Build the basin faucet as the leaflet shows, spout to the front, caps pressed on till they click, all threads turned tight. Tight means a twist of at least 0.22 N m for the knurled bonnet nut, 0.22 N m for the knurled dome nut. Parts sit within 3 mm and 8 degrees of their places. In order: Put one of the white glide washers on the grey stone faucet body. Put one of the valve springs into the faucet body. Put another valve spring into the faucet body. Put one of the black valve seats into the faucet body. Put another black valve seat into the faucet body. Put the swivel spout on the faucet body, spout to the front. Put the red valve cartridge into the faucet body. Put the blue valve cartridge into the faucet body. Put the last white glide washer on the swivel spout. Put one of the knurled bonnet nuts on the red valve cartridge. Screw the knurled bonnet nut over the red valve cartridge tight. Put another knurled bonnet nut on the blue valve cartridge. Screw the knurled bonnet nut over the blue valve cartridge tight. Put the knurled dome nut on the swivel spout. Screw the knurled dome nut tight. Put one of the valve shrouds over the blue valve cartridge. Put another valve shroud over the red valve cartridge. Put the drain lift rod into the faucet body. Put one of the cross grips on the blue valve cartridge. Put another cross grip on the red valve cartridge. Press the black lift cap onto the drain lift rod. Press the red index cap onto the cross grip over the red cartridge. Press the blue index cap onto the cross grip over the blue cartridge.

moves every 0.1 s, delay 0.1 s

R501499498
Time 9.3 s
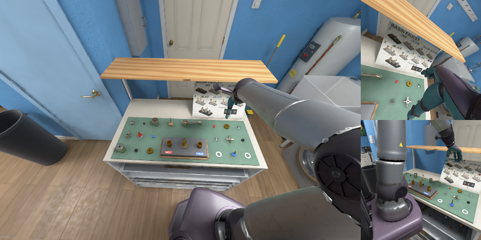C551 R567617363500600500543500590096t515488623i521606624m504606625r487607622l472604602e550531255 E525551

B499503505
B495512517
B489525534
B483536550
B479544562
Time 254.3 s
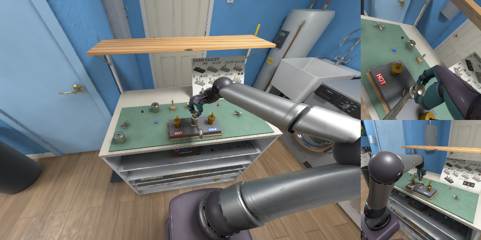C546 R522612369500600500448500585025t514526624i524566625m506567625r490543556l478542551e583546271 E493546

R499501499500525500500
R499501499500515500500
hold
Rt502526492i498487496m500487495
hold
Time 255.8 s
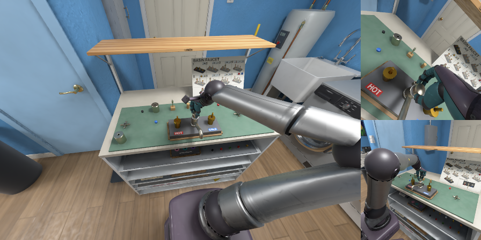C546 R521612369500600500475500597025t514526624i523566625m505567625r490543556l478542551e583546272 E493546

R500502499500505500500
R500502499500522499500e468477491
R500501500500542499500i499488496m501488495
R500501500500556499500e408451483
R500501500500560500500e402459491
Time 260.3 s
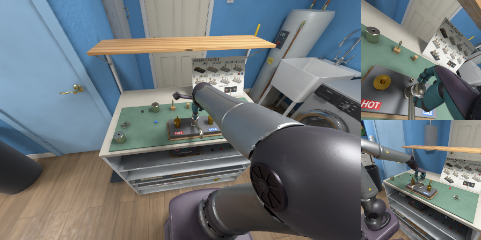C546 R522613369500600499507501600040t514519624i524574625m507574625r490540566l479540559e533532259 E493546

R501499501501458501500
R501499501501457501500
R501499500501449500500
R501499500501439500500e529503541
R502499500501431501500
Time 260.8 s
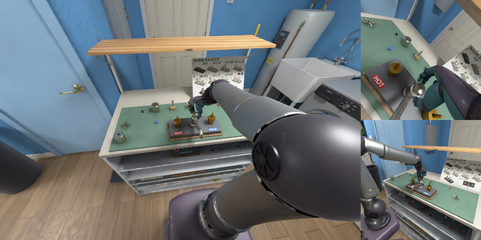C546 R522613369500600499449501586040t514519624i524574625m507574625r490540566l479540559e536532264 E493546

R502499500500428501500
R502499500500427501500
R502500499500426501500
R502500499500426501500
R503500499499428500500
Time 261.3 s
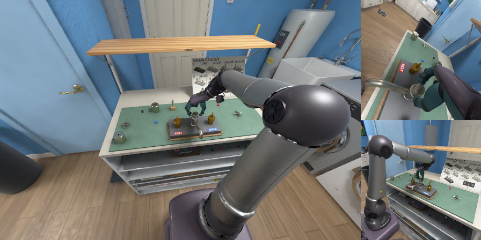C546 R522613369500600501400500504040t514519624i524574625m507574625r490540566l479540559e552537287 E493546

R502500500499446499500
R502500500499468499500
hold
hold
hold
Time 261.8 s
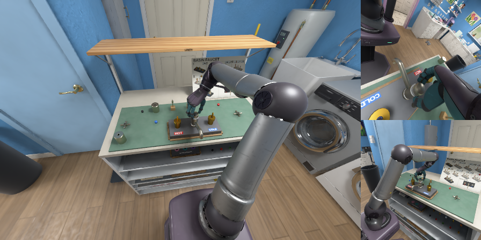C546 R523613369500600500420500440040t514519624i524574625m507574625r490540566l479540559e558545303 E493546

R500499499
hold
hold
R500499498
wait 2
R500499499
hold
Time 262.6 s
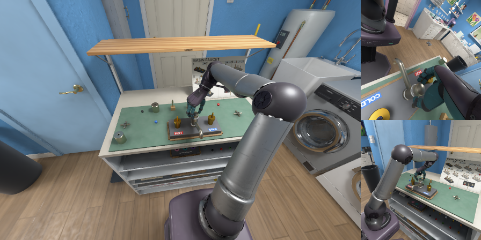C546 R522613369500600500421500439040t514519624i524574625m507574625r490540566l479540559e557545304 E493546

hold
Rt501509500i500492500m500491500
R500500499500501500500t501505500i499499500m499498499r500500499
Rt502519496i499492499m499491497r500500498l500500499
R500500499500502500500t500498500i500496500m499500500r499500500l500499500
Ri500497500m500502501
R500499498500505500500t501512497i499497499m500496499r500501500
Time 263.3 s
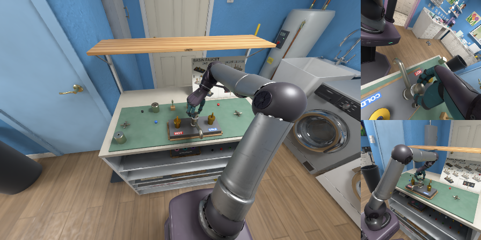C546 R522613369500600500420500440028t515525624i524568625m506569624r490540565l479539559e557545303 E493546

R500499499500524500500t503529491i498489497m500488496r500500497l500501498
R500499498500546500500t503529491m500488496l501500497
R499499498500563500500i498488497m500488496r500500497l501501497
R499499498501571500500t503531488i498485495m500486494r500500497l501501498
R499499499501573500500t504535485i498484494m499484493r500500497l501500498
